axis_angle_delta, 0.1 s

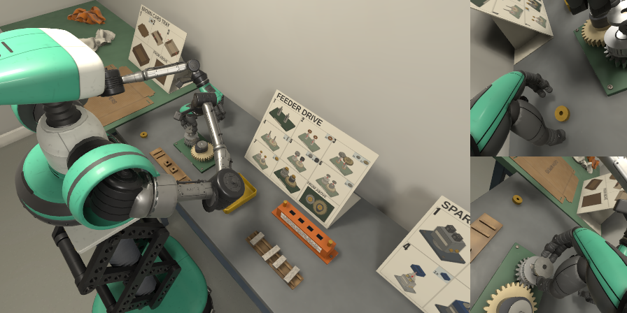R 412 113 103, 1 0 -100, 0 100 0, 31, tips 15 21 124, 24 67 125, 6 67 125, -10 42 56, -22 41 51. L 564 170 50, 1 -1 -100, -17 99 -1, 68, tips 15 -5 124, 24 -88 126, 6 -88 126, -10 -40 66, -22 -39 59. Base. Camera -29 -687 938, 43 51 -75, 76 -65 0

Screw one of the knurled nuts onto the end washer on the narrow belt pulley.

right position: 0.1 0.0 0.1; rotation: -0.66 -0.73 0.18 0.1; gripper: 1.6; thumb: 0.1 1.5 -0.3; index: -0.1 -0.8 -0.2; middle: 0.0 -0.6 -0.2; ring: 0.0 0.0 0.0; little: 0.1 -0.1 0.1
left position: 0.0 0.0 0.0; gripper: 6.8; index: 0.0 0.1 0.0; middle: 0.0 0.1 0.0; ring: 0.0 0.0 0.0; little: 0.0 0.0 0.0
base: 0.0 0.0 0.0
